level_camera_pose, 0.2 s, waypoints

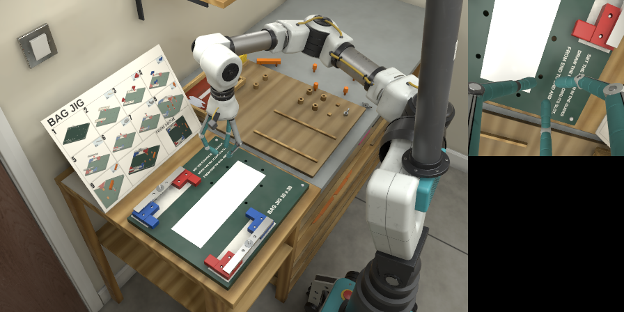R -38 915 870, -1 100 -1, -68 0 73, 30, tips 0 -22 200, 19 11 199, -19 11 199. Base. Camera 1004, -1 73 68, 100 1 0
R490729468499600499432500573030t500500500i500500500m500500500 B500500500

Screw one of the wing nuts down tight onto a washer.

R507729477500600499430501571031
